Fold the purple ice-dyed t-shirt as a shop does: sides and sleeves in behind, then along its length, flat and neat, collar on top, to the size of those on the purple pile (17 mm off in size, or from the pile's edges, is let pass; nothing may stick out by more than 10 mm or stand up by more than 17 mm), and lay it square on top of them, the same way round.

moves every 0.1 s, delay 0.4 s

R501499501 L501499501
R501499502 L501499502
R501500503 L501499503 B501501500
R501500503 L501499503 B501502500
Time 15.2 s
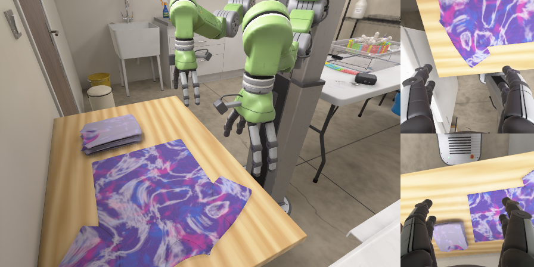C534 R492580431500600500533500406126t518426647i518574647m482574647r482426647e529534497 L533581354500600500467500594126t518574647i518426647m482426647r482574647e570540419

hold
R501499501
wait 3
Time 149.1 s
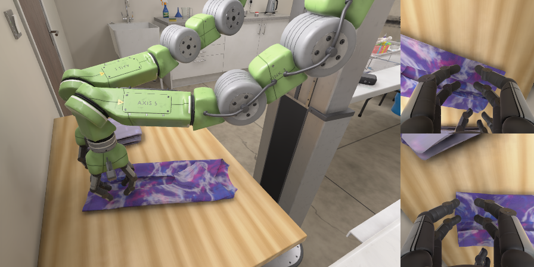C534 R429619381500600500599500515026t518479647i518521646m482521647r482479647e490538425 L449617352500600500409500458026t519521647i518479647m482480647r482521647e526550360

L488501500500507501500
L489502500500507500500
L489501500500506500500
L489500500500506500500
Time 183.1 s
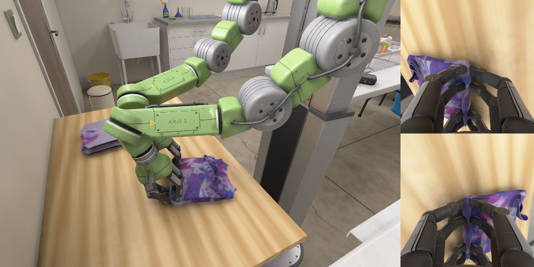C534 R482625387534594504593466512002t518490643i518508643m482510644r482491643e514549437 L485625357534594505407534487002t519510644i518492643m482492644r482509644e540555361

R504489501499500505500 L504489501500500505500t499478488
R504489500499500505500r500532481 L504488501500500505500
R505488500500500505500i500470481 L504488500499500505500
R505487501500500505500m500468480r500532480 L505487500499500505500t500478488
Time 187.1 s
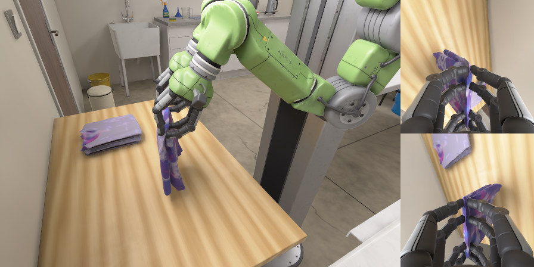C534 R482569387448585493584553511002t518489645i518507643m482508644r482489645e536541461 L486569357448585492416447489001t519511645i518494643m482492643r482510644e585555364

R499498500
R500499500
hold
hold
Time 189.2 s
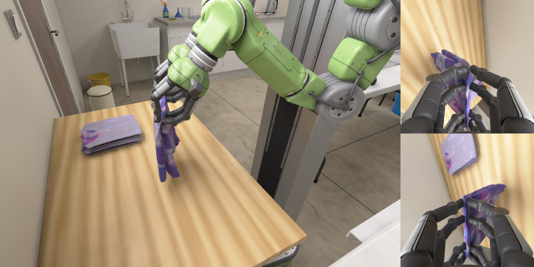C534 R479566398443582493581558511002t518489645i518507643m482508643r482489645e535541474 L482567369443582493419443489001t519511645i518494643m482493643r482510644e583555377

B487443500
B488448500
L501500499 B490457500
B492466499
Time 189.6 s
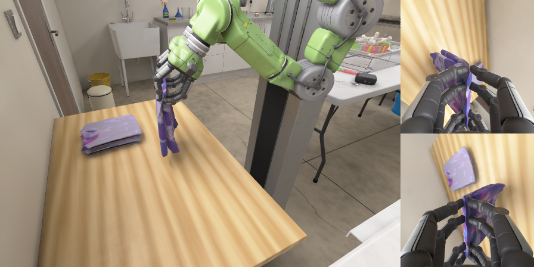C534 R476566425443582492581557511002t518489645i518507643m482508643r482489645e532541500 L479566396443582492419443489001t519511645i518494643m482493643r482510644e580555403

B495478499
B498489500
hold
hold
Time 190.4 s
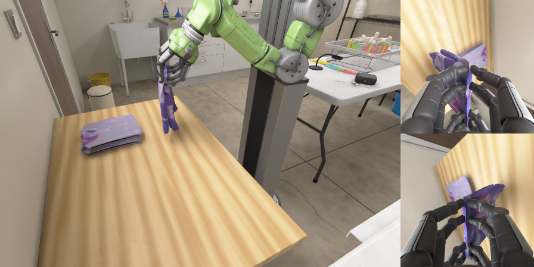C534 R472566454443582492581557510002t518489645i518507643m482508643r482489645e528541528 L476566424443582492419443490001t519511645i518494643m482493643r482510644e577555431

hold
hold
hold
hold
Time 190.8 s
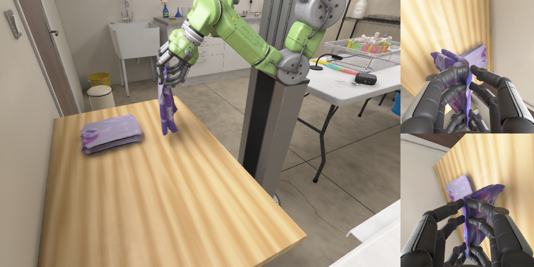C534 R472566453443582492581557511002t518489645i518507643m482508643r482489645e528541528 L476567423443582493419443489001t519511645i518494643m482493643r482510644e577555431

hold
hold
hold
hold
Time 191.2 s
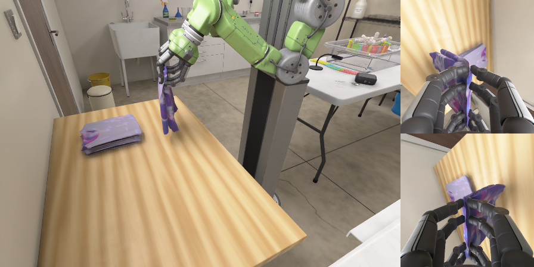C534 R472566454443582492581557511002t518489645i518507643m482508643r482489645e528541528 L476567424443582492419443489001t519511645i518494643m482493643r482510644e577555431

R496499500 L496499500
R492498500 L492498500
R489497500 L489497500
R487497500 L487496500
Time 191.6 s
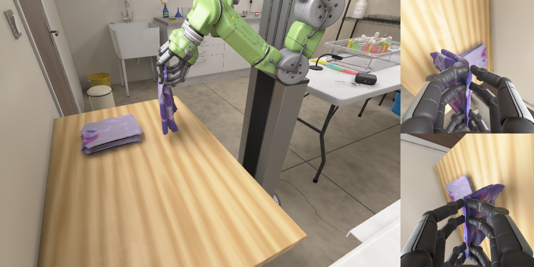C534 R472566454443582492581557511002t518489645i518507643m482508643r482489645e528541528 L476567424443582492419443489001t519511645i518494643m482493643r482510644e577555431

R485497500500499500500 L486497500500499500500
R484497500 L485497500
R483497499500499501500 L484497499500499500500
R482497499500499501500 L483496499500498501500
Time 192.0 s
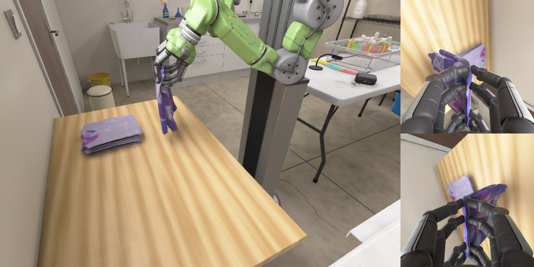C534 R469566453443582492581557511002t518489645i518507643m482508643r482489645e528541527 L473566424443582492419443489001t519511645i518494643m482493643r482510644e574555431

R480496498500498500500 L482496498
R478496498500498500500 L480496498500498500500
R476496497500498501500 L479496497500498500500
R475496497499497501500 L478496497500497501500
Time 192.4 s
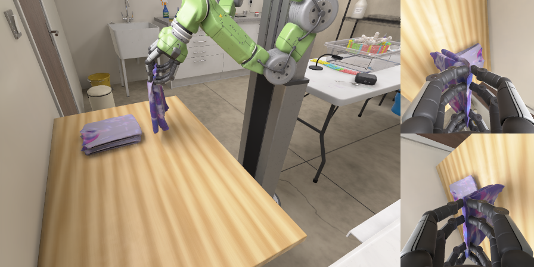C534 R463565453443582492581557512002t518489645i518507643m482508643r482489645e527541524 L467565423444582492419443488001t519511645i518494643m482493643r482510644e566556430

R474496496499497501500 L477497496500497501500
R474496496500497500500 L476496496500497500500
R472497495500497500500 L475496496499497500500
R471497494500496501500 L475496495499496501500
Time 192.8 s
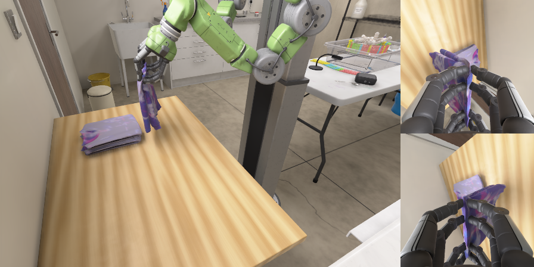C534 R453563452444582491581557514002t518489645i518507643m482508643r482489645e525541519 L458564422444582490419443486001t519511645i518494643m482493643r482510644e557555430

R470497494500496501500 L474497495500496501500
R470497493500496501500 L474497494500496501500
R469497493499495501500 L473497494500496500500
R469497493499495501500 L473497494500496500500
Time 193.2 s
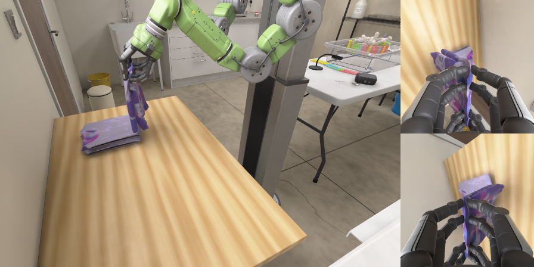C534 R442562449444582488580557517002t518489645i518507643m482508643r482489645e519541513 L448563420444582488420443483001t519511645i518494643m482493643r482510644e546554430

R468497493500495500500 L473497493500495501500
R468498492500496500500 L473498493500495501500
R469498491499496501500 L473499493500495501500
R470499491499495501500 L473499493500496501500
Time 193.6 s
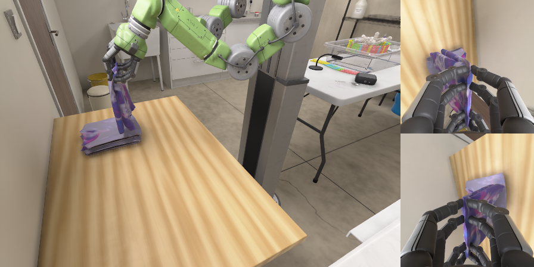C534 R428562446445582485579557522002t518489645i518507643m482508643r482489645e512540507 L436562417445582484421443478001t519511645i518494643m482493643r482510644e536552429

R470499492500495501500 L475499493500496501500
R471500492500496501500 L475499493500496500500
R472500492500496501500 L475500493499496500500
R472501491500496501500 L476500493499496501500
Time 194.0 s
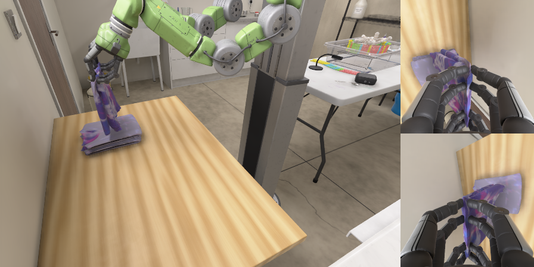C534 R415561442446582481578557527002t519489645i518507643m482508643r482489645e503537502 L424561414446582481423443472001t519511645i518494643m482493643r482510644e525548429

R474501492499496501500 L478501494500496501500
R476501492499497500500 L479501494500497501500t500476487
R478502493500497500500 L480502494500498501500
R479502493500497501500 L481503494500498501500
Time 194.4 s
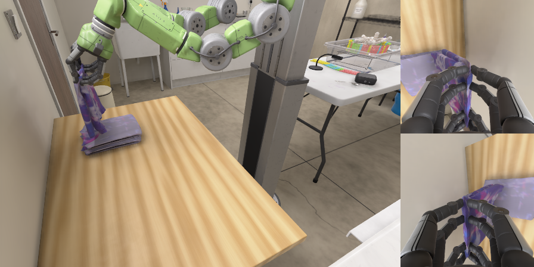C534 R402561438447582478576557532002t519489645i518507643m482508643r482489645e493534497 L413562410448582478424443468001t519511645i518494643m482493643r482510644e515544428

R481504494 L483503495500498500500m500531480
R483503494 L484503495500498500500t500476486r500467479
R485504495500499500500 L485503496
R486504496 L487503496
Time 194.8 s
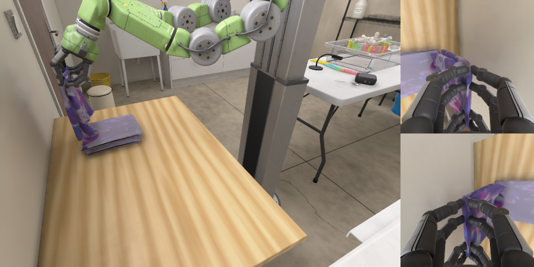C534 R391562435449582475574557535002t519489645i518507643m482508643r482489645e485530493 L404563407448582475426443465001t518511645i518494643m482493643r482510644e508540427

R488504497 L489504496
R491504497 L491505497
R493505497 L493505497
R494505498 L494505498
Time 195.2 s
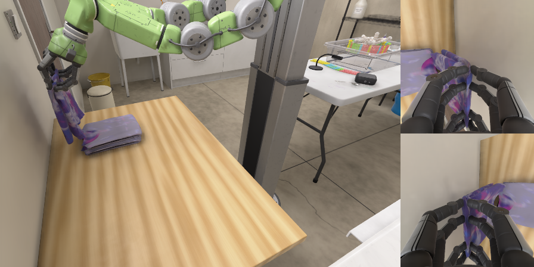C534 R383564432449582474574557536002t519489645i518507643m482508643r482489645e478527490 L396565405449582474426443463001t518511645i518494643m482493643r482510644e502535426

R495505498 L495504498
R496505499 L496505499
R498505500 L498505499
R499505500 L499505500
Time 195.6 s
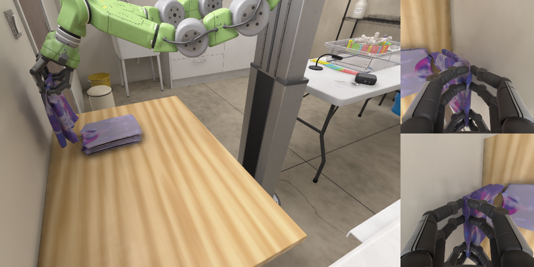C534 R378567430449582474574557537002t519489645i518507643m482508643r482489645e475524489 L391567403449582474426443463001t518511645i518494643m482493643r482510644e499533425

R500505500 L501506500
R501505501 L501505500
R502505501 L502505501
R502504501 L502503501
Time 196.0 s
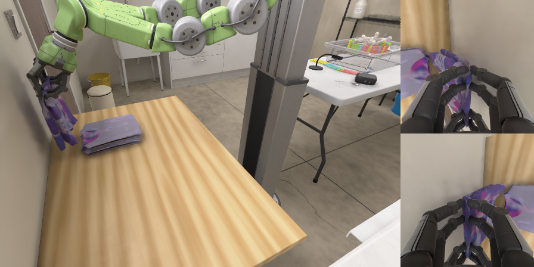C534 R376569429449582474573557537002t519489645i518507643m482508643r482489645e473524488 L389570402449582474427443463001t518511645i518494643m482493643r482510644e497532425

R502502501 L502502501
R502500501
hold
hold
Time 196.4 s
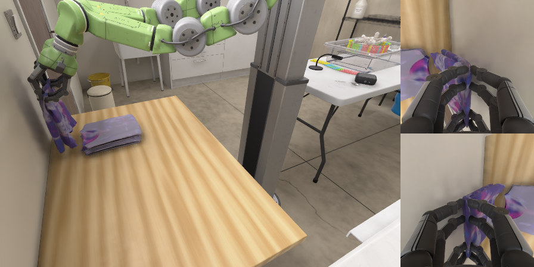C534 R375572429449582474573557537002t519489645i518507643m482508643r482489645e473524488 L389572402449582474427443463001t518511645i518494643m482493643r482510644e497533425

hold
hold
R502498500 L502498500
hold
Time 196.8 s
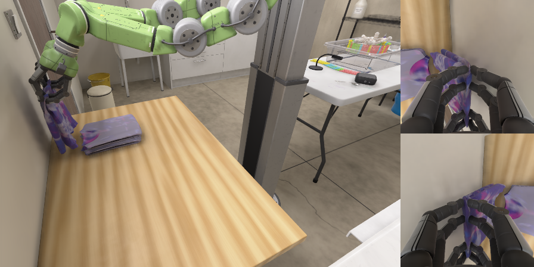C534 R376573429449582474573557537002t519489645i518507643m482508643r482489645e473525488 L389573403449582474427443463001t518511645i518494643m482493643r482510644e498533425

hold
L502499500
hold
L501500500
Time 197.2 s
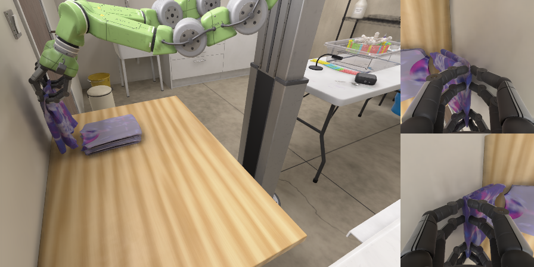C534 R376572429449582474573557537002t519489645i518507643m482508643r482489645e473525488 L389573402449582474427443463001t518511645i518494643m482493643r482510644e498533425

R501501500 L501502500
R501504500 L501504499
R501506499 L501506499
R502507499 L501507499
R503507500 L503507500
R505507501 L505507501
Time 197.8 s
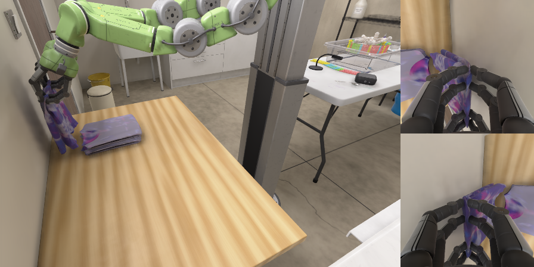C534 R376573429449582474573557537002t519489645i518507643m482508643r482489645e473525488 L389574402449582474427443463001t518511645i518494643m482493643r482510644e498533425

R507507502499499501500 L507507502
R509507503 L508507503499500501500
R510507504500500501500e506505504 L509506504e503505501
R510505504500500501500 L511506504500499501500e509510502
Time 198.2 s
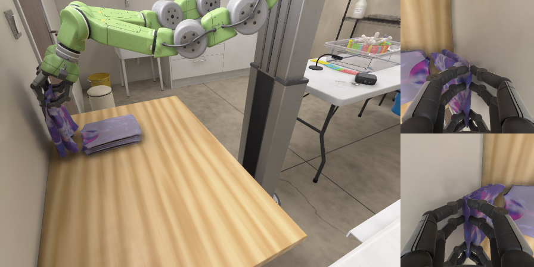C534 R376576429449582474573557537002t519489645i518507643m482508643r482489645e473525488 L389577402449582474427443463001t518511645i518494643m482493643r482510644e498534425

R511505505500500501500 L512504504e510511502
R512504506499500501500 L513504505499500501500
R512502506499500502500 L511501506499500502500
R513502507 L512502507
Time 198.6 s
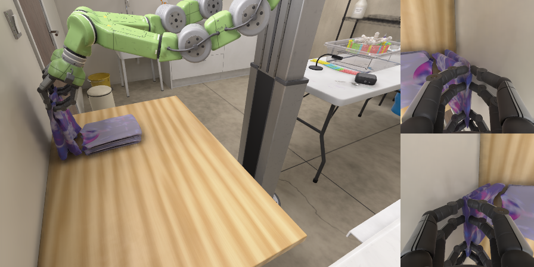C534 R379580430448581474573558537002t519489645i518507643m482508643r482489645e476529489 L392580403449582474427442464001t518511645i518494643m482493643r482510644e501537426

R513501506 L513501507499500501500
R512501506499500501500 L513500506499500501500
R512501506499500502500 L513501505
R512501506 L512501505500500502500
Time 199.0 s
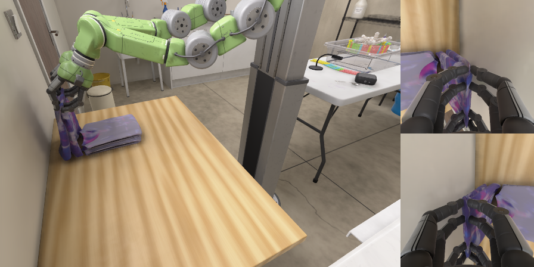C534 R383581432447580473572560536002t519489645i518507643m482508643r482489645e481534492 L397582405447580473428441463001t518511645i518494643m482493643r482510644e506542427

R512500506500500502500 L512501506499500502500
R512501506 L512501506499500502500
R512501506499500502500 L511501506
R511502505 L511502505499500501500
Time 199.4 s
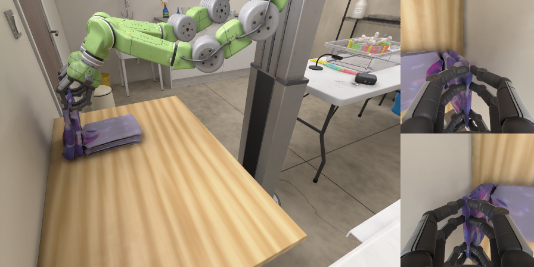C534 R388582434445579472571561535002t519489645i518507643m482508643r482489645e486538495 L402582407446580472429439464001t518511645i518494643m482493643r482510644e511546428

R510502505499499501500 L510501504499500502500
R509502504499499502500 L509502504
R509502504e508502505 L509502504e503503501
R508501504 L508502504499500501500
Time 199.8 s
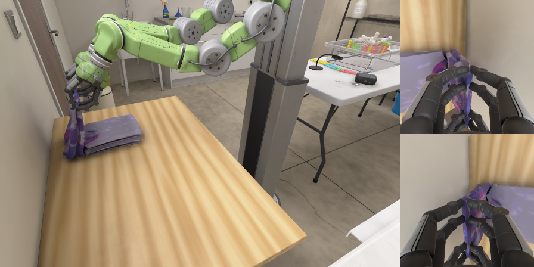C534 R393583437444578472569563535002t519489645i518507643m482508643r482489645e491541498 L406583410444578472430437465001t518511645i518494643m482493643r482510644e516549429

R507501504500500501500 L508502504499500502500
R507502503 L507502503
hold
hold
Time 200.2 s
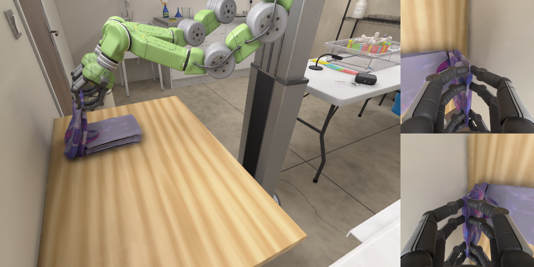C534 R396583438443576470568565535002t519489645i518507643m482508643r482489645e495543501 L409584411443577471431436465001t518511645i518494643m482493643r482510644e520551430

L501499500
hold
hold
R502499501499500501500
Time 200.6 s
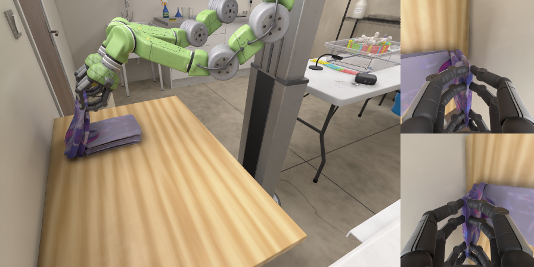C534 R398584439442576470568565534002t519489645i518507643m482508643r482489645e497544502 L411585412442576470432435466001t518511645i518494643m482493643r482510644e523553431

hold
R501499501
hold
hold
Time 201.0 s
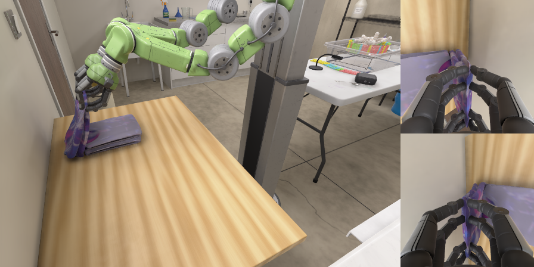C534 R398584439442576470568565534002t519489645i518507643m482508643r482489645e497544502 L411585412442576470432435466001t518511645i518494643m482493643r482510644e523553431

hold
hold
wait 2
R504500501 L504500502500500501500
R506501503500500501500 L506501503
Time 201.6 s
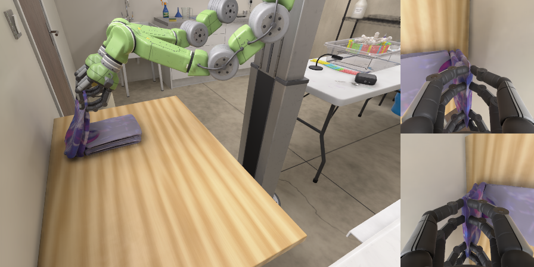C534 R398584439442575470567566534002t519489645i518507643m482508643r482489645e497544502 L411585412442576470432435466001t518511645i518494643m482493643r482510644e523553431

R508502504 L508502504499500502500
R509502504499500502500 L508502504
R510504504499500502500 L510504504
R510504504 L509504504499500502500
R509504505499500502500 L510505505499500502500
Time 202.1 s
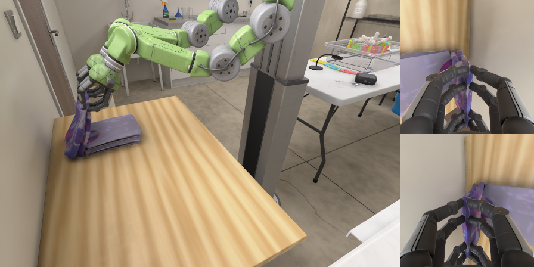C534 R399585440441575470567566534002t519489645i518507643m482508643r482489645e499545503 L412585413441575470433434466001t518511645i518494643m482493643r482510644e525553431

R510505505499500502500 L510506505499500502500
R511507505499500502500 L511506505499500502500
R511507505499500502500 L511507505499500502500
R511508506499500502500 L511507505499500502500
